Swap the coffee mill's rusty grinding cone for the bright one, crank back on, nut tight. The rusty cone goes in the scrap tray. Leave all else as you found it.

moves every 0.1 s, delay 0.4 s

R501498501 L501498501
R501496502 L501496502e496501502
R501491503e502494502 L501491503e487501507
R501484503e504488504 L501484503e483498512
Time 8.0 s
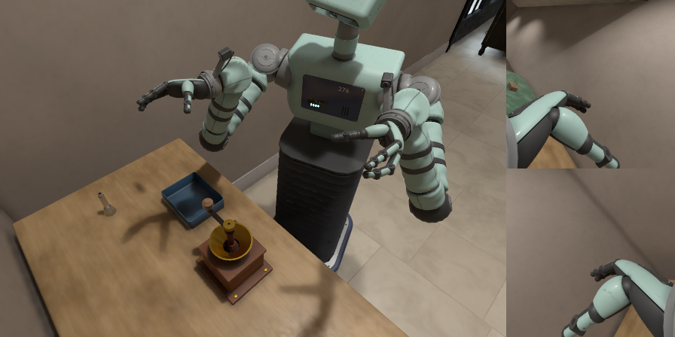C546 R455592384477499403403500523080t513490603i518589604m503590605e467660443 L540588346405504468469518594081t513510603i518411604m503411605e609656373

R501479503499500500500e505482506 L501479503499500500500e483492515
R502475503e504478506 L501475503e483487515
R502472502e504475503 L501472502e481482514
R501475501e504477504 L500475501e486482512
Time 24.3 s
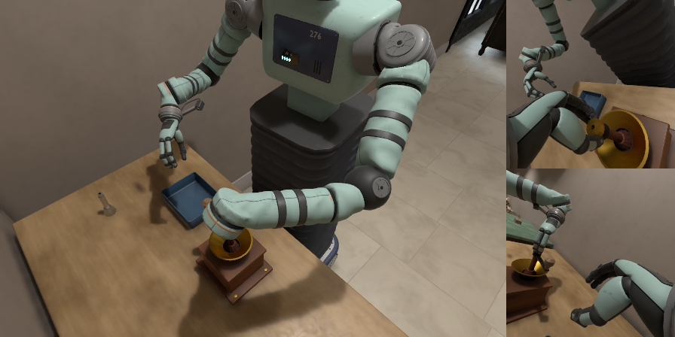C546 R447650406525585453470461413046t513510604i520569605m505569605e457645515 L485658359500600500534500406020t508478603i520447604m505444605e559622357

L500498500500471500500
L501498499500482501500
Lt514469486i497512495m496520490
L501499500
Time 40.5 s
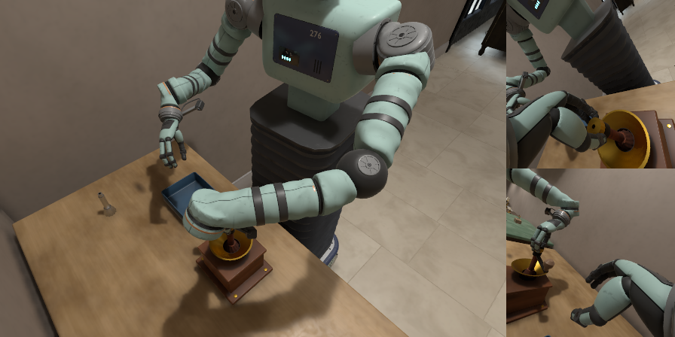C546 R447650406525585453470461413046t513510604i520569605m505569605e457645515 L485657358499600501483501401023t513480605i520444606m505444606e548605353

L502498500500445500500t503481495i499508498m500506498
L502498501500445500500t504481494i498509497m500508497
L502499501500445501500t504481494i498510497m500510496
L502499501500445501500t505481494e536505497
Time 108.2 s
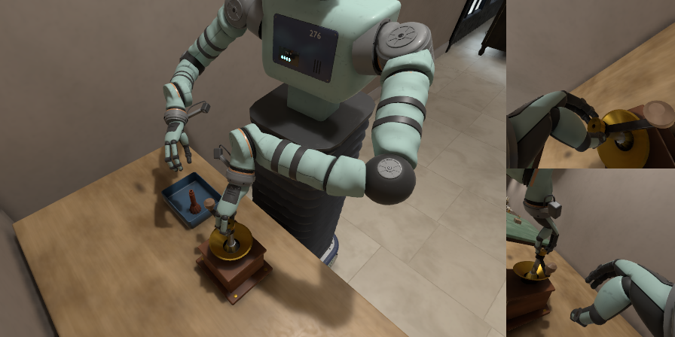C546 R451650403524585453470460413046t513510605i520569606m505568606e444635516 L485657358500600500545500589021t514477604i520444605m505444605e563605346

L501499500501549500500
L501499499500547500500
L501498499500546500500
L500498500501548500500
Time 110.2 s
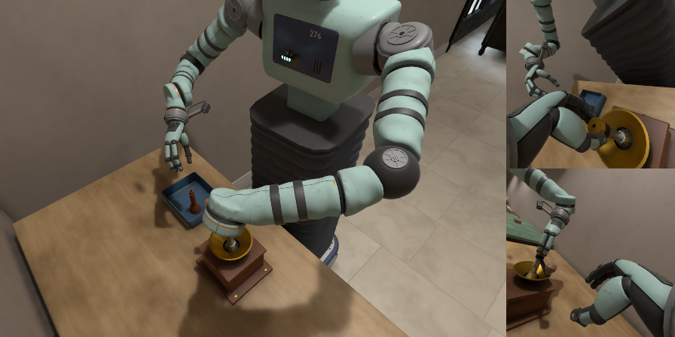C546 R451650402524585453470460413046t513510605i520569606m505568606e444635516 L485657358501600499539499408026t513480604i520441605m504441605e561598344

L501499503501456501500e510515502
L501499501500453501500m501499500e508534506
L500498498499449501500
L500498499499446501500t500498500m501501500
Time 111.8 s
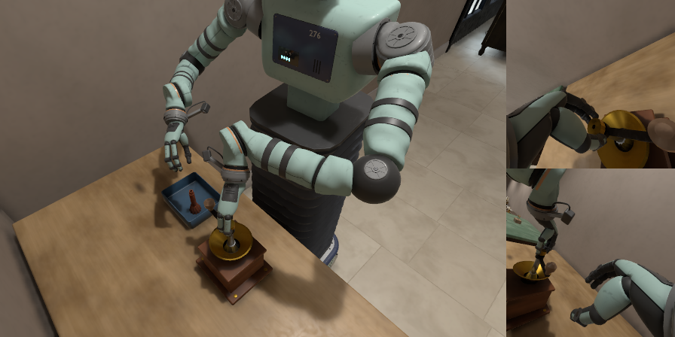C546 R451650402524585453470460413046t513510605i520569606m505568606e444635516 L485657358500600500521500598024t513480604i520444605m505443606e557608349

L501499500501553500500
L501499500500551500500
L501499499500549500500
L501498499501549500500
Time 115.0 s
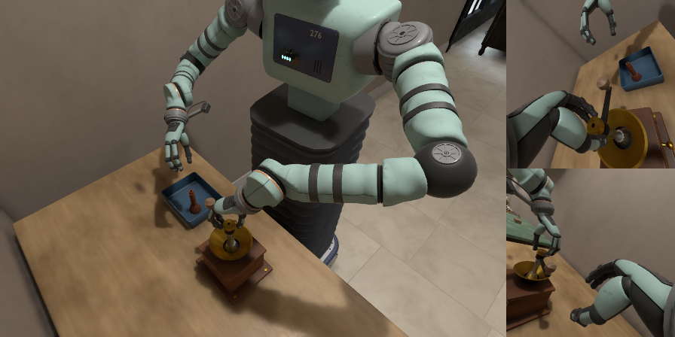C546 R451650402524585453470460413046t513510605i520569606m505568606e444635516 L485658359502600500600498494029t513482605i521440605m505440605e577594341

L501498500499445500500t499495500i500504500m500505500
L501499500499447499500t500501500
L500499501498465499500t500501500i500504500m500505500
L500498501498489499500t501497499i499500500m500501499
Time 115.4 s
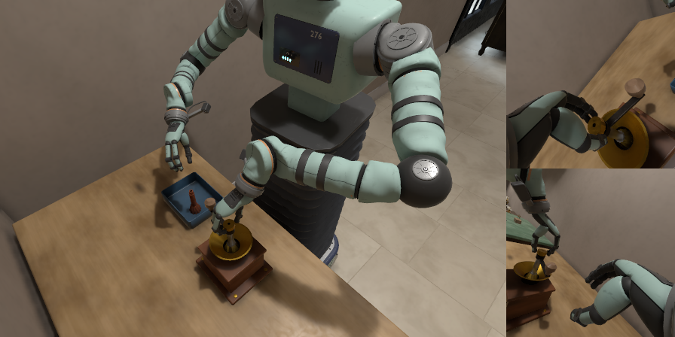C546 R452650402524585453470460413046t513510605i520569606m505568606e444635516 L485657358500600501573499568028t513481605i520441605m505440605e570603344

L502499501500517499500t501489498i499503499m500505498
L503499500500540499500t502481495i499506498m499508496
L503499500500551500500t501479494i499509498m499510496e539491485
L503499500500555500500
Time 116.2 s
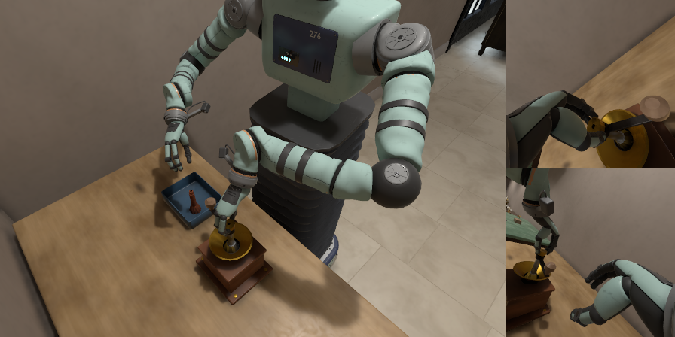C546 R451650403524585453470460413046t513510605i520569606m505568606e444635516 L485658359500600500556500583020t515477604i520444605m505444605e566607346

L501499499501549500500
L501498498501548500500
L500498498500548500500
L500499499501551500500
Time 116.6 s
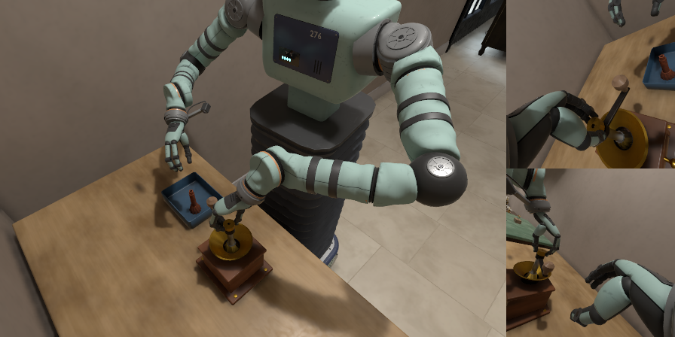C546 R451650402524585453470460413046t513510605i520569606m505568606e444635516 L485658359501600499599499515020t514476604i520444605m505444605e577598341

L500498500501554500500
L500498500501555500500
L500498501501555500500
L500498501500555500500
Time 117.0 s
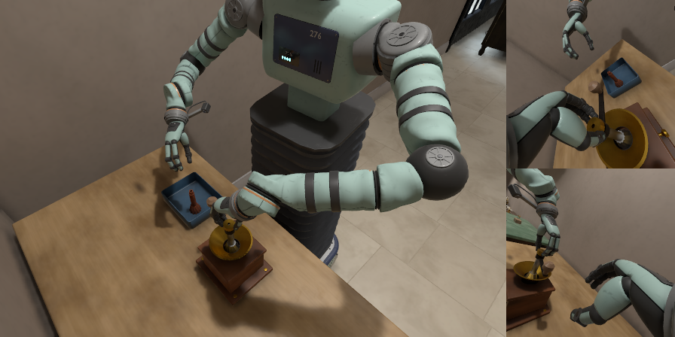C546 R452650403524585453470460413046t513510605i520569606m505568606e444635516 L485658358501600498584498445020t514476604i520444605m505444605e573595341

L500498501500547500500t498489497i499505499m500507498
L500498502500526500500t500498500i500501500m500501500
L500498502500501500500t500501500i500499500m500499500
L501498501500473500500t499501500i500498500m500498500e521500489
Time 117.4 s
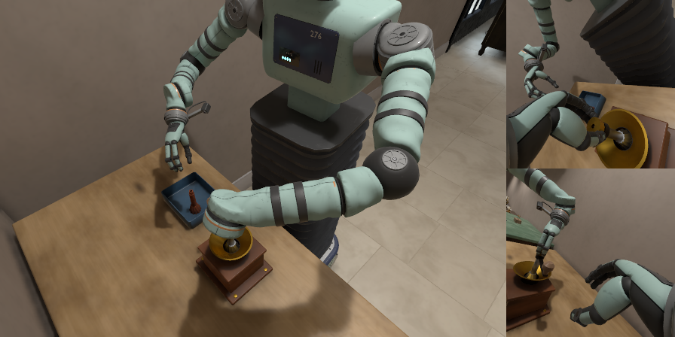C546 R452650402524585453470460413046t513510605i520569606m505568606e444635516 L485658358500600499518499402020t514476604i520444605m505444605e556599346

L501499501500453500500t499501500i500498500m500497500
L502499500500446500500t499501500i500497500m500497500
L502498500501445501500m500498500
L502498501501445501500t500501499i500500499e543492488
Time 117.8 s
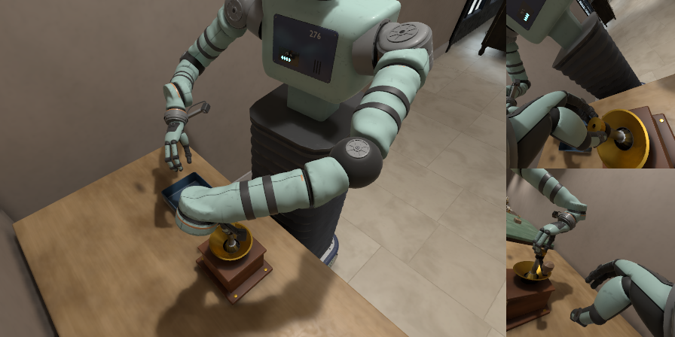C546 R451650403524585453470460413046t513510605i520569606m505568606e444635516 L485658358500600499479499402022t515478605i520443605m505443605e546599351

L502498501500446501500t500502499i500501500
L501498500500450501500t500502500i500500501
L501499501501453501500i500499501
L501499502501454501500e510506500
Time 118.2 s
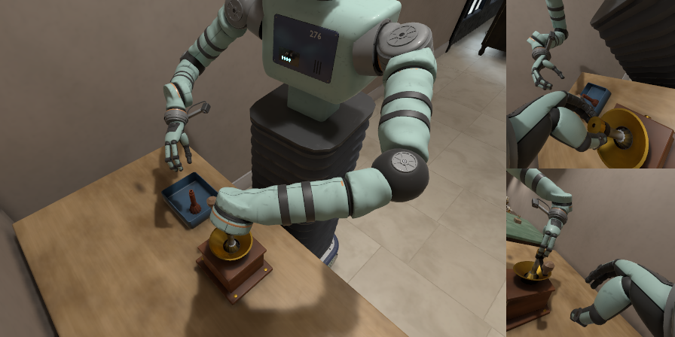C546 R452650402524585453470460413046t513510605i520569606m505568606e444635516 L485658358501600499552498415027t513480605i520440605m505440605e565599344

L500498502500453501500
L500498499499450501500
L500498499499447501500t499499500i500501500
L500498500499445501500t500496500i500502500m500501500
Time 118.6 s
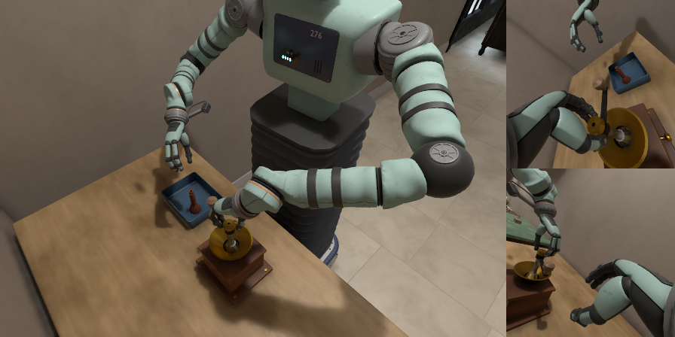C546 R452650403524585453470460413046t513510605i520569606m505568606e444635516 L485658358501600499597498475029t513482604i520440605m505440605e575591340

L500498500499444500500t500490498i500505499m500505499
L500498500499444500500t500497500i500503500m500503500
L500498500499445499500t500496500i500501500m500505500
L500498500498461499500t500501500m500502500
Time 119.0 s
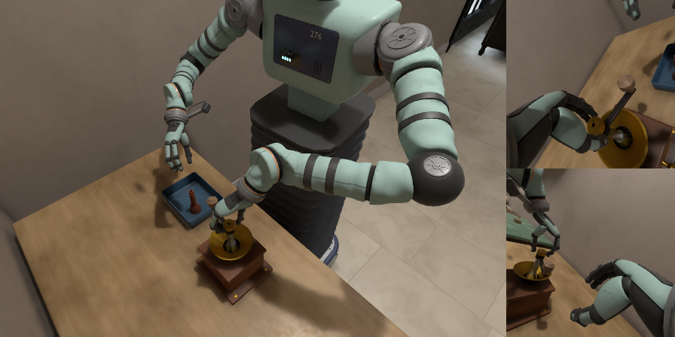C546 R452650402524585453470460413046t513510605i520569606m505568606e444635516 L485658359501600501588499547030t513482605i520440605m505440605e574600342

L501498500498484499500t502492498i499503499m500502499
L502499500499511499500t502484495i499507498m500506497
L502499500500536499500t502482495i499508498m500507497e528499490
L503499499500550500500t501485496i500506499m500506498
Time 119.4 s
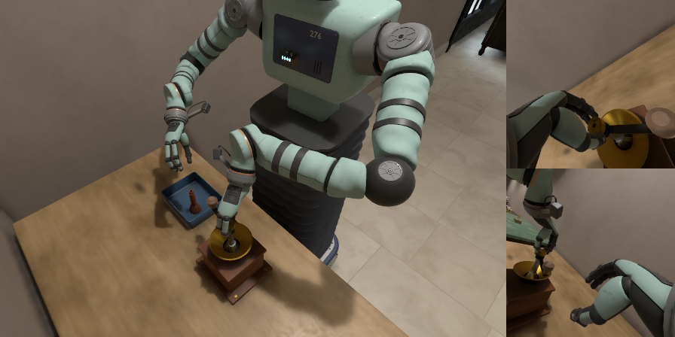C546 R451650403524585453470460413046t513510605i520569606m505568606e444635516 L485658358499600501523499597024t512479605i520442605m505443605e558607348

L502498499500555500500t501484495m500507497
L502499499500556500500t500482494i499508498m500508497
L501499500500555500500
L501499500500554500500
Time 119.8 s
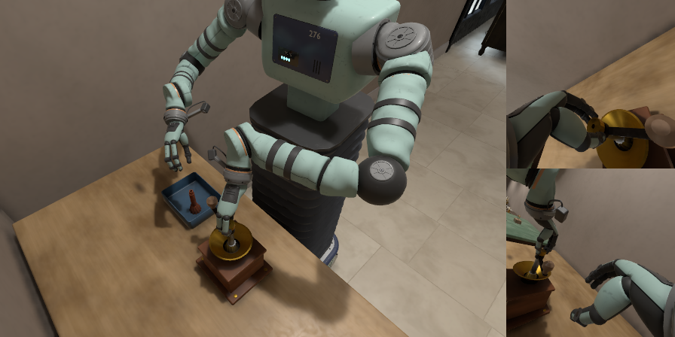C546 R451650403524585453470460413046t513510605i520569606m505568606e444635516 L485658359500600500534500594021t513477604i520444605m505443605e560607348

L501499500501552500500m499509497
L501499500501550500500
L500498499500548500500
L500498499500547500500
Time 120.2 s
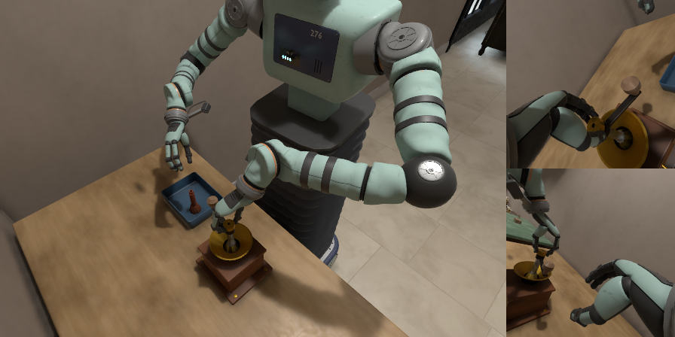C546 R452650402524585453470460413046t513510605i520569606m505568606e444635516 L485658359501600499592499539020t514476604i520444605m506443605e575601343

L500498500501550501500
L500498500501554500500
L500498500501555500500t498483494
L500498501501555500500
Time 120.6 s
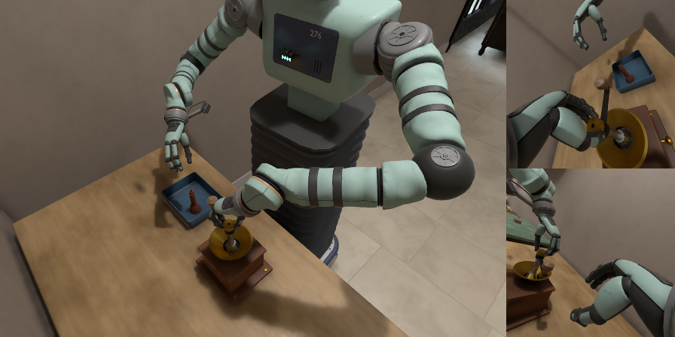C546 R451650402524585453470460413046t513510605i520569606m505568606e444635516 L485658358501600499594498465020t514476604i520444605m505443605e575593341

L500498502500555500500
L500498502500550500500
L500498502500530500500
hold
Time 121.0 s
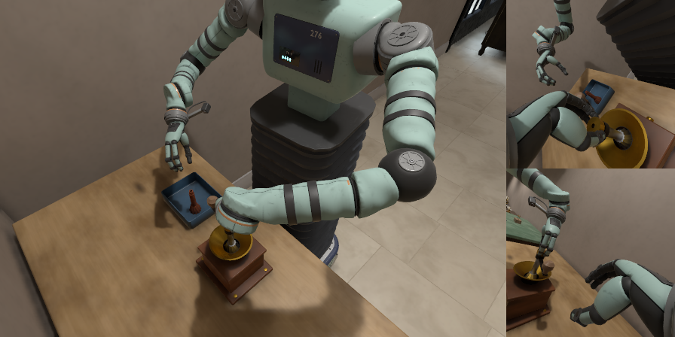C546 R452650402524585453470460413046t513510605i520569606m505568606e444635516 L485658358500600499541499409020t514476604i520444605m505443605e562599344

hold
hold
L500498502500501500500t499487496i499505498m500506498
L500498502500498500500t500496499i500502499m500502499
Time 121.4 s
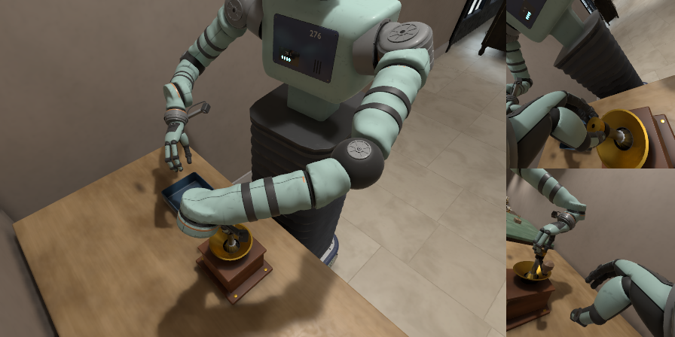C546 R451650402524585453470460413046t513510605i520569606m505568606e444635516 L485658358500600500476500403020t513476604i520444605m505444605e546599351

L500498502500478500500t500501500i500499500m500499500e516499490
L501498501500457500500t500501500i500498500m500498500
L502498500500447500500t500501500i500498500m500498500
L502498500500445500500t500501500i500498500m500497500
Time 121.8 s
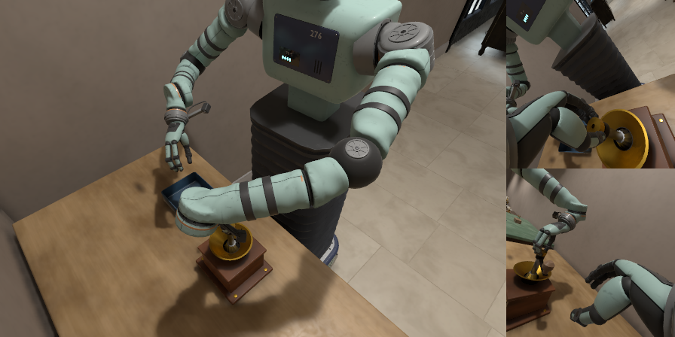C546 R452650402524585453470460413046t513510605i520569606m505568606e444635516 L485658358500600500474500403020t513477604i520444605m505444605e545599352

L502498500500445501500i500498500m500499500
L501498500500446501500m500499500e536487490
L501499501500449501500t500501500
L501499501500452501500
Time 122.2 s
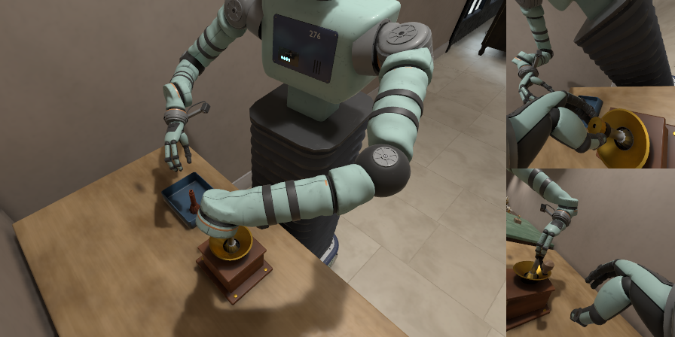C546 R451650403524585453470460413046t513510605i520569606m505568606e444635516 L485658358501600499528499404025t513480604i520442605m505442605e558599345

L501499502501454501500t500501500e510500499
L500498502501454501500t500501500
L500498500500451501500
L501498499499448501500
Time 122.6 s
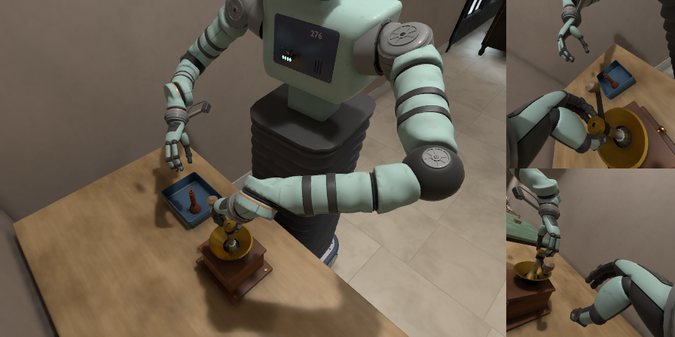C546 R452650402524585453470460413046t513510605i520569606m505568606e444635516 L485658358502600499589498454027t513480604i520440605m505441605e574593341

L501498500499445501500i500499500m501499500
L500498500499444501500t500494499i500502500m500502500
L500498500498445500500t501488498i499505500m500505499
L500499500499445499500t500500501i500500501m500500501
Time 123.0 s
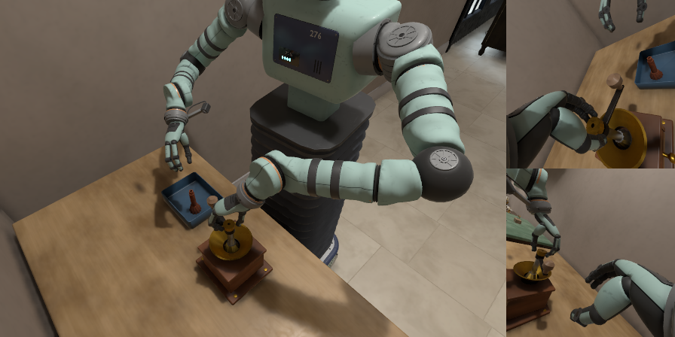C546 R452650402524585453470460413046t513510605i520569606m505568606e444635516 L485658359501600501597499523028t513481604i520440605m505440605e576596341

L500498500499454499500t500503501i500501501m500504501
L500498500498477499500t501498500i500501500m500500501
L501499500499503499500t502488497i499506498m500505498
L502499500500529499500t502482495i499508498m500507497
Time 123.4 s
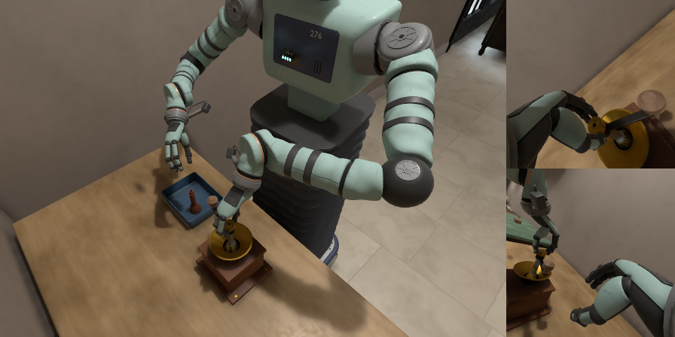C546 R452650402524585453470460413046t513510605i520569606m505568606e444635516 L485658358499600501549500587024t513478604i520441605m505442605e564605346

L503499500500547499500t501485496i499506498m500506497e536495486
L503498499500554500500t500485495i500506498m500507497
L502498499500555500500t500483495i499507498m500508497
L501499499500555500500i499508498
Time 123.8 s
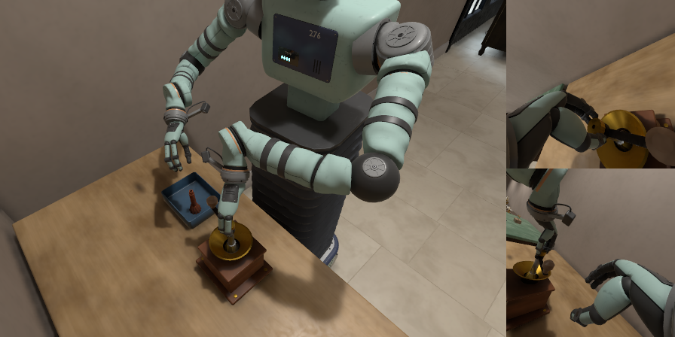C546 R451650403524585453470460413046t513510605i520569606m505568606e444635516 L485658358500600500515500599023t513479604i520443605m505443605e556607349

L501499499500554500500t498483495e522476491
L501499500500552500500t496483494
L501498500501549500500
L500498500501547500500t494485494i499510497
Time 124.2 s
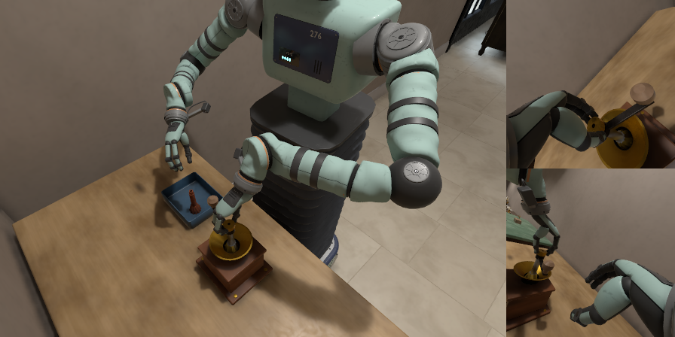C546 R452650403524585453470460413046t513510605i520569606m505568606e444635516 L485658359501600500579499562020t515477604i520444605m505444605e571603344

L500498501500547501500
L500497500500550501500
L500497500500553500500t490485495
L499498500501539500500
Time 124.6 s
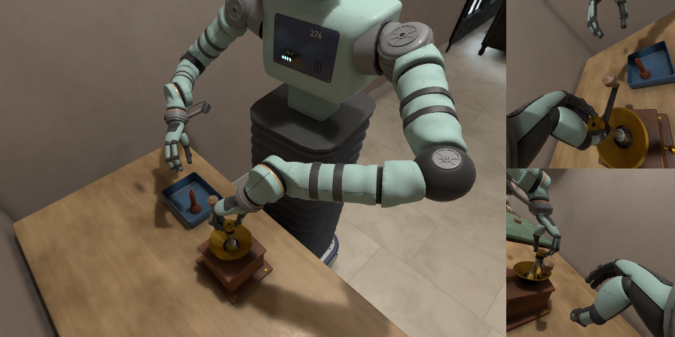C546 R452650402524585453470460413046t513510605i520569606m505568606e444635516 L485658358501600499599499489019t517475604i520442605m504444604e576593340

L499498500501517501500t491484495i499508498
L500498501500505500500
hold
Lt494485495i499507498m500505498
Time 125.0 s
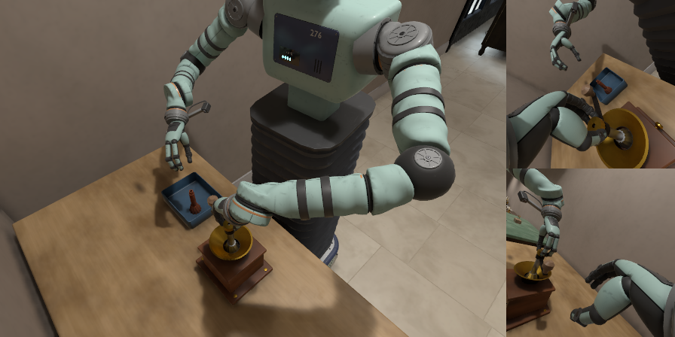C546 R452650403524585453470460413046t513510605i520569606m505568606e444635516 L485658358500600499566499425019t517476604i520444605m505444605e568597342

L500499500499501500500t495493498i500503499m500502499
L500499500499502500500t500501500i500499500m500499500
L500499500499491500500i500499500
L500500500500474500500t499502500i500498500m500498500
